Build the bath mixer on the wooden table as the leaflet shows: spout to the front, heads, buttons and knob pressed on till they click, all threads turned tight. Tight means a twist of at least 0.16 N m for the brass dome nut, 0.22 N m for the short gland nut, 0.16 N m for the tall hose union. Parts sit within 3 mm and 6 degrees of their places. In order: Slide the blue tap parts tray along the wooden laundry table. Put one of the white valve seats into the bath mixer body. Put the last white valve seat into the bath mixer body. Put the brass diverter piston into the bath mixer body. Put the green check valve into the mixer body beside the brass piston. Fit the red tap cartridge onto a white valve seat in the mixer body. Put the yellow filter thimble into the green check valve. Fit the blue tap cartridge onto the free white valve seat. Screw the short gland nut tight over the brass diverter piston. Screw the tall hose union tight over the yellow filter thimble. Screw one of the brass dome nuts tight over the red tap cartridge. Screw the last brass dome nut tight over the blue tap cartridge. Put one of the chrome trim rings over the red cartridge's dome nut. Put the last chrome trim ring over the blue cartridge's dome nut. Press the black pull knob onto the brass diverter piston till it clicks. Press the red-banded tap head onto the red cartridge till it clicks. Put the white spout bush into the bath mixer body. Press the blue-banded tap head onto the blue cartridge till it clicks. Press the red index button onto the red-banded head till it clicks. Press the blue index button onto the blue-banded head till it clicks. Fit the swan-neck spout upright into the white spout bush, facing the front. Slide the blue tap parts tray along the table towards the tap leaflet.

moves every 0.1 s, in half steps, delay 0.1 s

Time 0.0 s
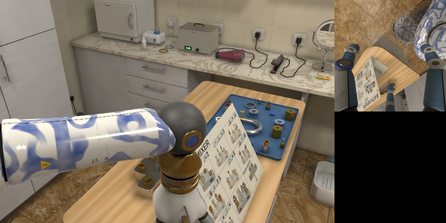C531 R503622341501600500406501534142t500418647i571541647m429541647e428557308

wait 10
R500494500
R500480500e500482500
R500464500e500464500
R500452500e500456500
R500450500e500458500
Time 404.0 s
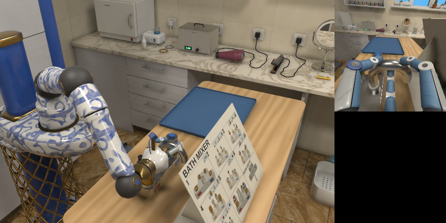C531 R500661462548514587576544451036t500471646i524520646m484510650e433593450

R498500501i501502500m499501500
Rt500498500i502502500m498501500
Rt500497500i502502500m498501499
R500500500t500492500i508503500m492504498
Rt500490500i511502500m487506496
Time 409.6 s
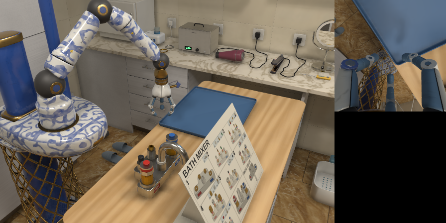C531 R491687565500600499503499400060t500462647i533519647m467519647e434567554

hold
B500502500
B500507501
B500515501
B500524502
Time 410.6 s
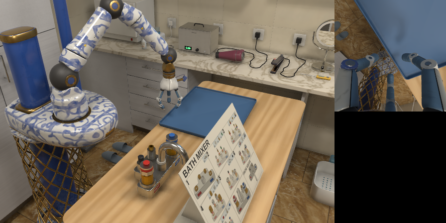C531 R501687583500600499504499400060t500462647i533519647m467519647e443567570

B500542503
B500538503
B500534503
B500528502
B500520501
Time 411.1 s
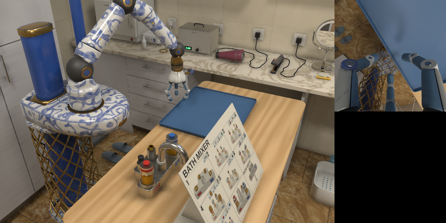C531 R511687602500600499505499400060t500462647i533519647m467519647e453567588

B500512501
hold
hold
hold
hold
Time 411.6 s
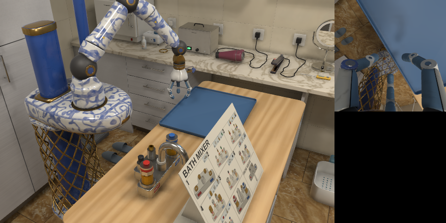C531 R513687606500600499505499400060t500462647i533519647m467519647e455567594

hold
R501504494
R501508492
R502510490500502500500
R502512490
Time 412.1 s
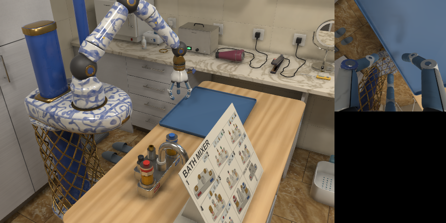C531 R513688605500600499505499400060t500462647i533519647m467519647e456567593

R501518489500502500500
R501524492
R501526494
R500526497
R499522498
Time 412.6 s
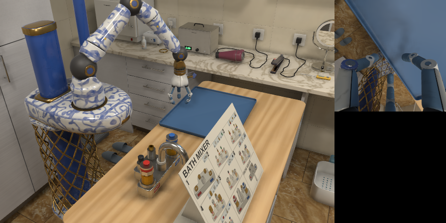C531 R513694603500600499504499400060t500462647i533519647m467519647e459570594

R500514500
R500506500
R500502500
hold
hold
R505500496
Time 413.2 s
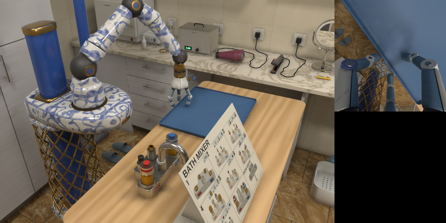C531 R513696603500600499504499400060t500462647i533519647m467519647e461572594

R511500494501502502500
R514500492
R517498492
R521498488
R527500486
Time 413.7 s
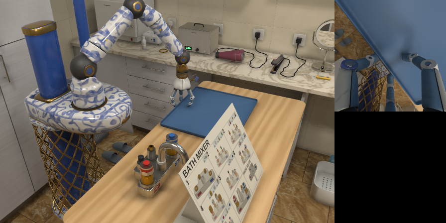C531 R516696601499600500503500400060t500462647i533519647m467519647e462573593

R530500483
R530500483
R532500482
R533498484
R532500482
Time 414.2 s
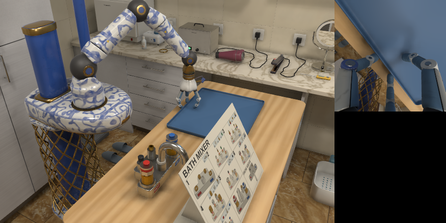C531 R524696597499600500503500400060t500462647i533519647m467519647e467576591

R530500483m500500499
R530498483
R532500482
R532500482
R532500482
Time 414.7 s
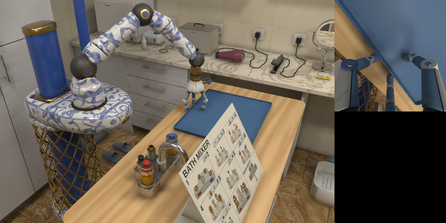C531 R533697592499600500503500400060t500462647i533519647m467519646e471580588

R531500485t500501500m501500501
R530500483
R532500482
R532500482
R533498484
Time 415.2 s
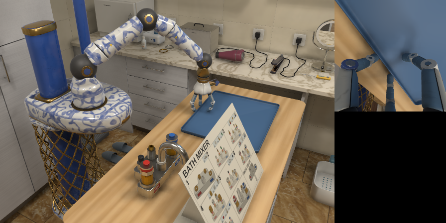C531 R541697588499600500503500400060t500462647i533519647m467519647e476584585

R531500485
R530500483
R530500483
R533500484
R532500482m501500499
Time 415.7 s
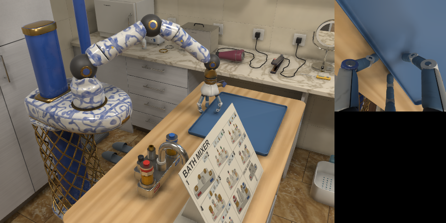C531 R550696583499600500503500400060t500462647i533519647m467519647e481590582

R530500483
R530500483
R527500486
R523500487
R518498491
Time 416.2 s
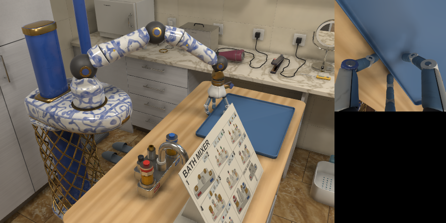C531 R557697579499600500503500400059t500462647i533519647m467519646e485597578

R517500492m501501500
R511500494502500499500t500499500
R506500495
hold
Rm501501501
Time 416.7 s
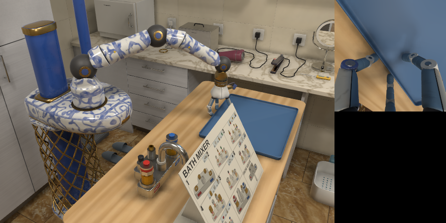C531 R560697578500600500503500400060t500462647i533519647m467519646e487600576

hold
Rt500501500
R500498500
R495492504
R491482505
R491464505m500500499
R493448503
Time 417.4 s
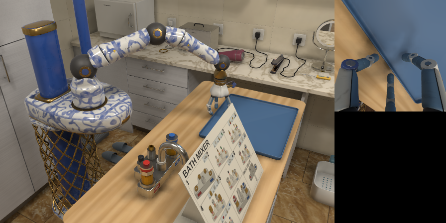C531 R559694578500600500503500400059t500462647i533519647m468520647e486597576

R487428506m499499500
R479416512
R467416519
R461422521
R461436519
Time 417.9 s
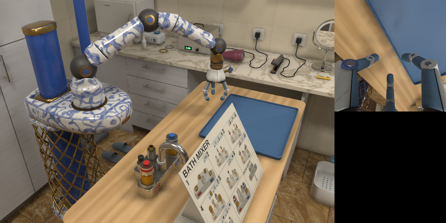C531 R554674582501600501503501400060t500462647i533519647m467519647e479583578

R469450515
R479468512
R488480507
R494490502
hold
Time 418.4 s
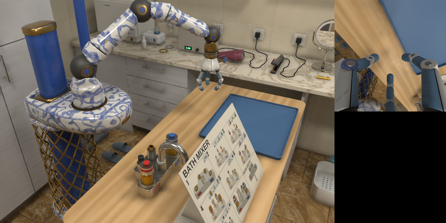C531 R547664585500600500503500400060t500462647i533519647m467519647e471574579

hold
R500500500
hold
hold
hold
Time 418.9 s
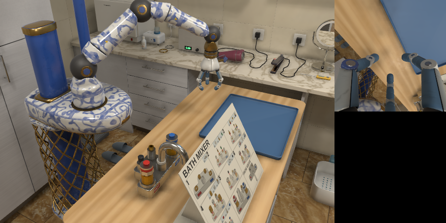C531 R547664585500600500503500400060t500462647i533519647m467519647e471573579

hold
hold
hold
hold
hold
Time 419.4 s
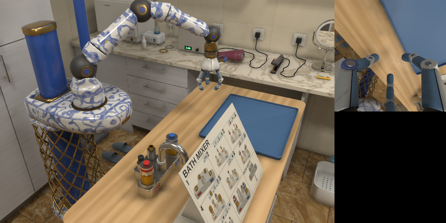C531 R547664585500600500503500400060t500462647i533519647m467519647e471573579

done
